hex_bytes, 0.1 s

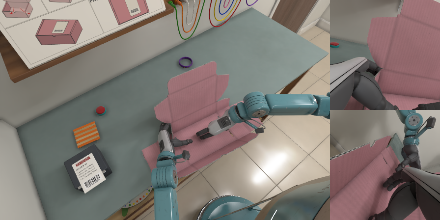R 174 729 334, -15 95 26, -90 -2 -44, 73, tips 15 3 124, 21 90 125, 4 91 125. L 46 700 321, 63 53 57, 67 1 -74, 95, tips 15 8 124, 21 -103 125, 4 -101 125. Base. Camera 1547, -2 86 52, 100 2 0

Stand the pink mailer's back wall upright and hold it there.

80080080080080080066A80080080080080080080080080080080080080D7FD807086800800800800800800800800800800800800
